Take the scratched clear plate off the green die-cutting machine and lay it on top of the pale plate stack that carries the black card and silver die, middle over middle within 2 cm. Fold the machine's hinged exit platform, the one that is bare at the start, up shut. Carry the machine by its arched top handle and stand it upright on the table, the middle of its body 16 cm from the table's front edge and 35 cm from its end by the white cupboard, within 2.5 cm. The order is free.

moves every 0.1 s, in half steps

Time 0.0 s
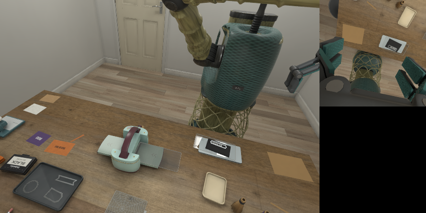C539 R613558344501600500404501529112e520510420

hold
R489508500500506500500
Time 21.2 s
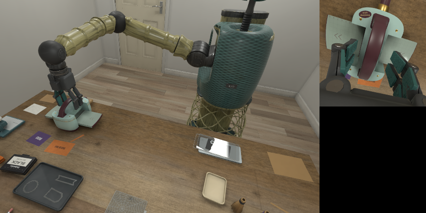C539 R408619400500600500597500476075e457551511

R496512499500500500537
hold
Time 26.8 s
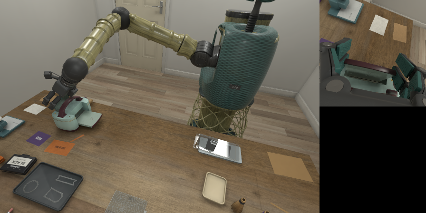C539 R393618405435574517524500597091e458548509

R526496489504500518500
R518500491502500512500
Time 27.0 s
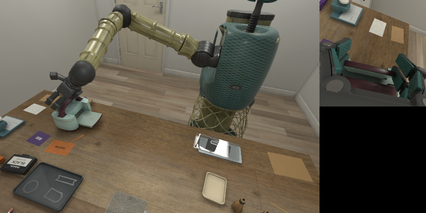C539 R395617404430570518524500597091e459546508

R511502494500500506500
hold
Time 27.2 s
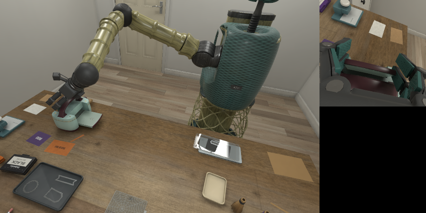C539 R397617403427566518524500597092e459546507

hold
hold
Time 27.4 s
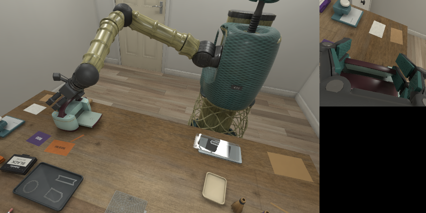C539 R396617403427566518524500597092e459546507

R505502496499502498520
hold
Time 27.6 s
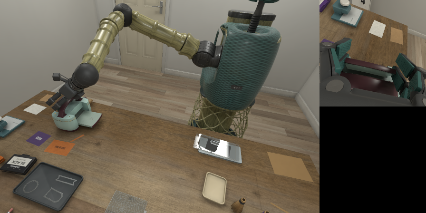C539 R397617403428566519524499597093e459546506

R503500497497500499500
hold
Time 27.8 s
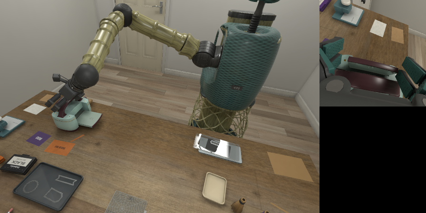C539 R397617402428567518524500597112e459546506

R503498501
R508488497501500496500
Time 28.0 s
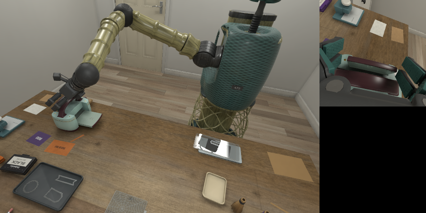C539 R398617402428567518524500597112e459546507

R518474496498500490500
R532452495496500482500
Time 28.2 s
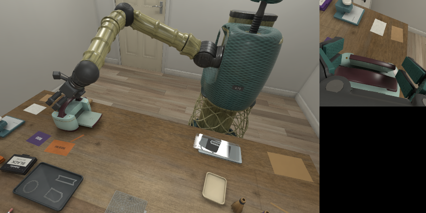C539 R400614402430569518524500597112e459546508

R542440493494502479500
R549432489494500477500e506488511
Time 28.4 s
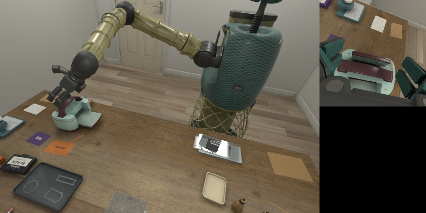C539 R404608401436575516525500597112e460544509

R550432486494500479500e506486506
R541444489496500482500e505488502
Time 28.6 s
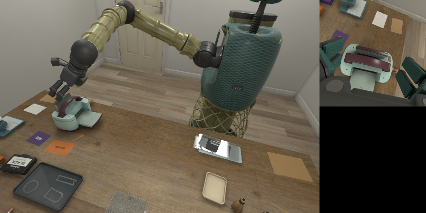C539 R409601400442580514524501597112e460543510

R531460493498500488500
R516480496500500494500
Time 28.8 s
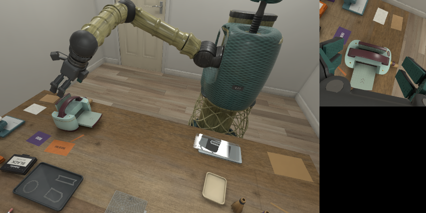C539 R413596399446583513524500597112e461542510

hold
hold
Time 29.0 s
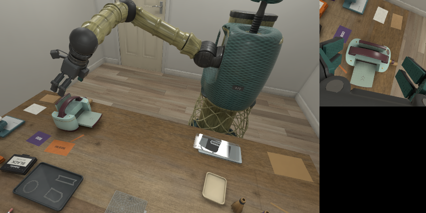C539 R413595399447584513524500597112e461541510

R502500499
R504496499
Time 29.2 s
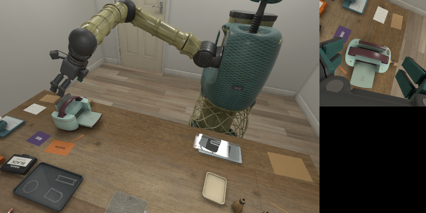C539 R413596399447584514524500597112e461541510

hold
R502496499
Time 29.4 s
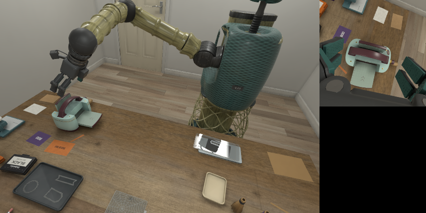C539 R413595399447584514524500597112e461541510

R501496502
hold
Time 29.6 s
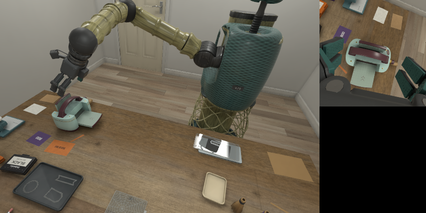C539 R413595399447584514524500597112e461541510

hold
R500498500
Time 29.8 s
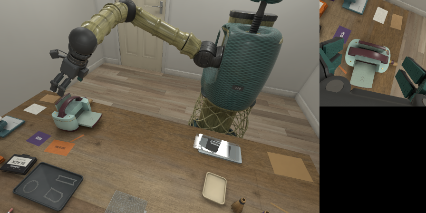C539 R413595399447584514524500597112e461541510

hold
hold
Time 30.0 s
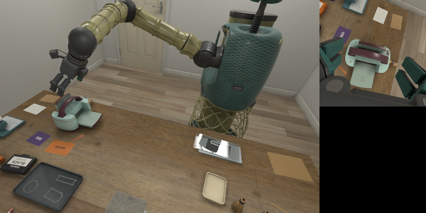C539 R412595399447584514524500597112e461541510

hold
hold
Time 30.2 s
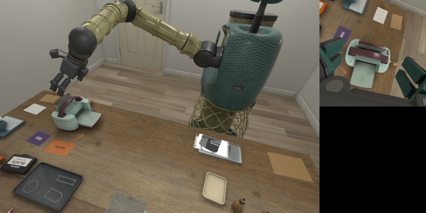C539 R413595399447584514524500597112e461541510

hold
hold
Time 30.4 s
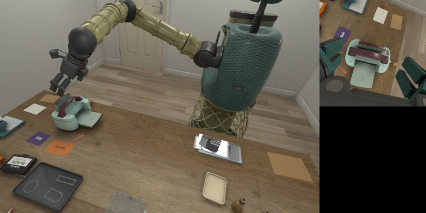C539 R412595399447584514524500597112e461541510

hold
hold
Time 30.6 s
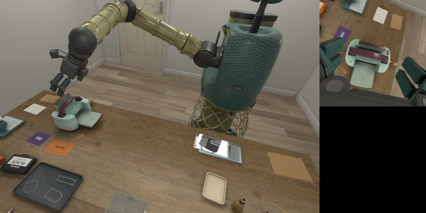C539 R413595399447584514524500597112e461541510

hold
hold
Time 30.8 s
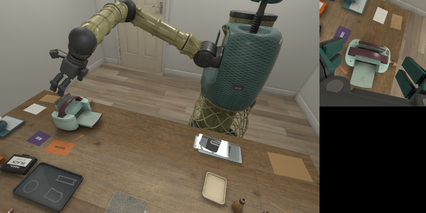C539 R412595399447584514524500597112e461541510

done
